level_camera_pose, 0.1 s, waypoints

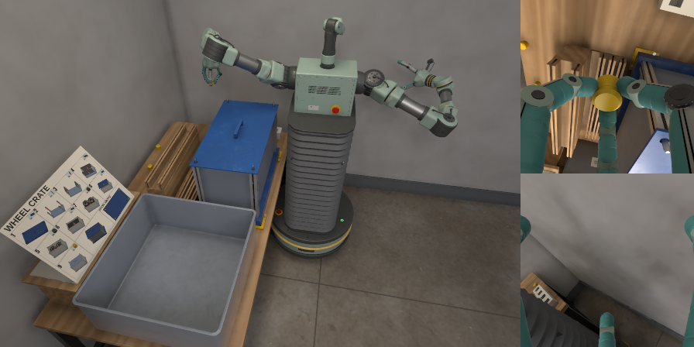R 754 850 1699, -56 13 82, 48 86 19, 142, tips 0 -82 146, 71 41 146, -71 41 146. L -289 864 1673, -11 99 -4, 86 11 50, 21, tips 0 18 145, 16 -9 144, -16 -9 145. Base. Camera 1892, -2 68 73, 100 3 0
R688713675444513582548586519142t500500500i500500500m500500500 L428716668489599496586511550021t500500500i500500500m500500500 B500500500

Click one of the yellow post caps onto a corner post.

R689713675444513582548586519142t500499501 L446709666494600494571508570005t500478487i474516481m528515480
